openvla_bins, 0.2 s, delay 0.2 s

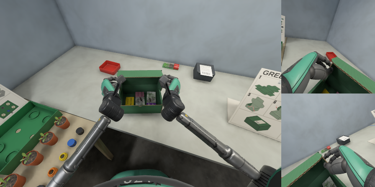R 106 -60 568, -42 -27 87, 83 -49 25, 0, tips 19 43 123, 31 63 127, 3 54 125, -11 43 56, -22 41 51. L -105 -54 563, 37 -24 90, 85 47 -22, 0, tips 23 -47 123, 24 -65 128, 1 -55 125, -10 -43 56, -22 -42 51. Base. Head -3 46. Camera 576, 0 -65 -76

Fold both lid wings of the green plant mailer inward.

130 140 133 140 128 127 0 128 128 128 128 128 128 128 128 128 128 128 128 128 128 128 126 141 132 140 128 128 0 128 128 128 128 128 128 128 128 128 128 128 128 128 128 128 128 128 128 128 128
